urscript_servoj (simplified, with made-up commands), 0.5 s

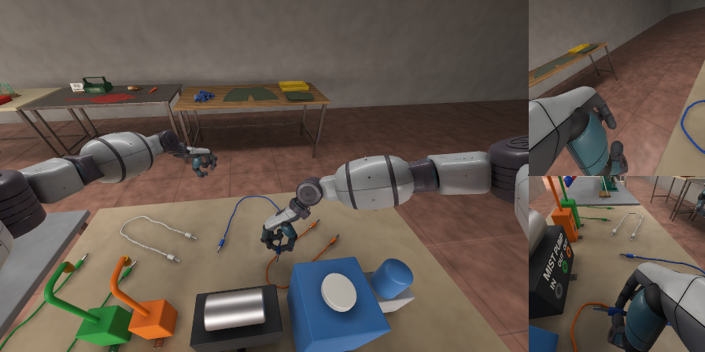R joints 94 49 -116 111 103 -41 -6, 459 -100 903, -47 -2 -88, 41 88 -24, 2, tips 24 41 133, 27 71 135, 9 56 79. L joints 86 36 -93 63 107 -41 -12, 862 175 958, -13 -21 -97, -84 54 0, 13, tips 24 -34 133, 26 -82 135, 9 -54 92. Torso joints 558. Base. Camera 126 -10 1547, 75 -9 -65, -11 -99 0
right: servoj([1.6350, 0.8598, -2.0224, 1.9458, 1.8057, -0.7222, -0.0964])
right: rq_move(250)
right: set_thumb([0.024, 0.041, 0.133])
right: set_index([0.027, 0.071, 0.135])
right: set_middle([0.009, 0.056, 0.079])
left: servoj([1.5039, 0.6338, -1.6156, 1.0987, 1.8725, -0.7198, -0.2134])
left: rq_move(227)
left: set_thumb([0.024, -0.034, 0.133])
left: set_index([0.026, -0.082, 0.135])
left: set_middle([0.009, -0.054, 0.092])
set_torso([0.558])
set_base([0.000, 0.000, 0.0000])

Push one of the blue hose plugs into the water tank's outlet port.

right: servoj([1.6797, 0.8741, -2.0949, 1.9570, 1.7878, -0.9334, -0.3045])
right: rq_move(255)
right: set_thumb([0.025, 0.049, 0.130])
right: set_index([0.028, 0.064, 0.132])
left: servoj([1.5048, 0.6345, -1.6157, 1.1002, 1.8719, -0.7199, -0.2125])
left: rq_move(226)
left: set_middle([0.009, -0.054, 0.093])
set_base([0.000, 0.000, -0.0001])
